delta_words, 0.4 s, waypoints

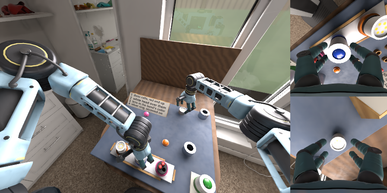R 259 528 443, 0 100 0, -46 0 89, 57, tips 19 -36 131, 19 37 131, -19 37 131, -19 -37 131. L -21 508 149, 0 100 0, -57 0 82, 53, tips 18 35 131, 19 -34 131, -19 -34 131, -19 35 131. Base. Camera 596, 0 69 72, 100 0 0

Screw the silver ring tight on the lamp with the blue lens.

R right 0 open 1t500499500i500501500m500500500r500500500 L left 1 cw 2 close 10t500495500i500505500m500505500r500495500 B500500500
